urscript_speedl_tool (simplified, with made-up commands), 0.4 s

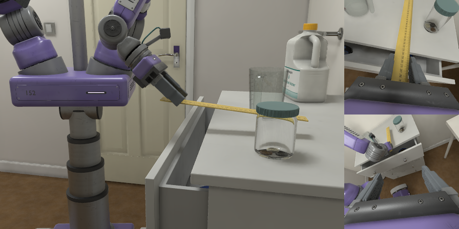R -347 -46 723, 77 63 -3, -27 28 -92, 94. L 17 164 782, 72 68 -14, -19 0 -98, 36. Camera 246, 0 26 97, 100 0 0

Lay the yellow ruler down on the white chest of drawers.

right: speedl(in_tool([0.000, 0.000, 0.000, 0.00, 0.00, 0.00]), a=5)
right: rq_move(0)
left: speedl(in_tool([-0.020, -0.052, 0.156, -0.03, 0.21, 0.02]), a=5)
left: rq_move(254)
